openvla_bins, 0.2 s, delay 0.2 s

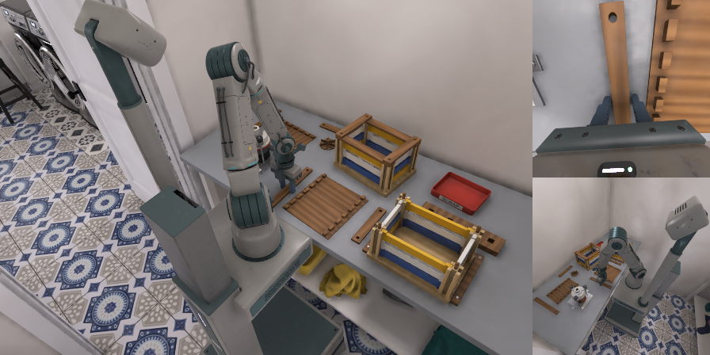R 82 38 1340, 12 71 69, 73 40 -55, 37. Base. Camera 975, -13 -71 -69

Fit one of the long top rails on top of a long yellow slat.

128 128 128 128 128 128 0 128 128 128
